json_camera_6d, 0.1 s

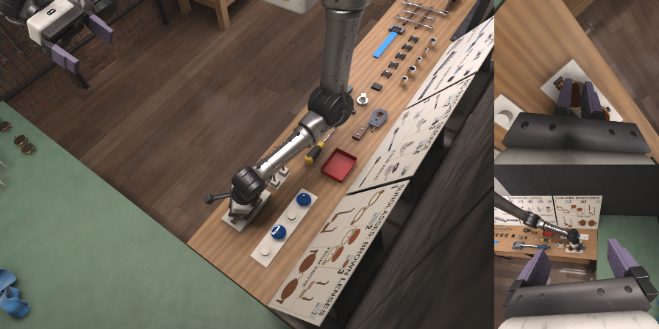R -317 -235 719, 81 57 13, -44 74 -50, 94. L -39 145 1135, -25 53 81, -3 -84 55, 18. Camera 1070, -11 -54 -84
{"right": {"position": [-0.317, -0.235, 0.719], "rotation": [0.388, -0.349, -0.853, -0.443, 0.741, -0.505], "gripper": 0.094}, "left": {"position": [-0.039, 0.145, 1.135], "rotation": [-0.968, -0.112, -0.224, -0.029, -0.837, 0.546], "gripper": 0.018}}

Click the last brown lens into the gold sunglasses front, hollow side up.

{"right": {"position": [-0.317, -0.235, 0.719], "rotation": [0.389, -0.349, -0.853, -0.443, 0.741, -0.505], "gripper": 0.094}, "left": {"position": [-0.039, 0.148, 1.140], "rotation": [-0.970, -0.108, -0.217, -0.029, -0.837, 0.547], "gripper": 0.018}}
